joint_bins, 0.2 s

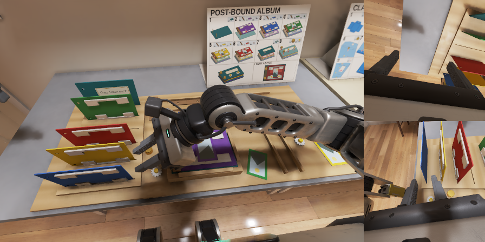R joints 51 34 -70 131 -109 56 -16, 273 65 138, -7 78 -63, 98 16 9, 32. L joints 106 72 -97 89 -85 99 16, 434 435 215, 0 0 -100, -1 -100 0, 110. Torso joints 398. Base. Head -7 52. Camera 115 -9 464, 61 -8 -79, -12 -99 0

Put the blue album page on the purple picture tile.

118 123 127 132 101 119 162 74 128 128 128 128 128 128 128 255 129 128 128 128 128 128
